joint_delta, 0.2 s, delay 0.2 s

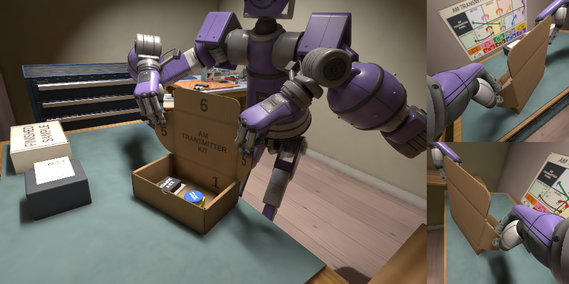R joints 65 48 -26 128 68 -83 30, 444 -116 184, -10 23 -97, 87 50 3, 0, tips 14 36 124, 24 51 125, 6 49 123, -10 41 63. L joints 61 56 -21 127 74 -79 26, 442 160 185, -11 -24 -97, -88 47 -2, 0, tips 14 -38 124, 24 -51 125, 6 -51 125, -10 -40 62. Torso joints 421. Base. Camera 893 386 419, -75 -53 -41, -59 80 5

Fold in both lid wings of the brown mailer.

R539461474410605526239500t503517494i498493497m500496498r500501496 L549448468407601501230500t503484495i498506497m500506497r500499496 B500500500
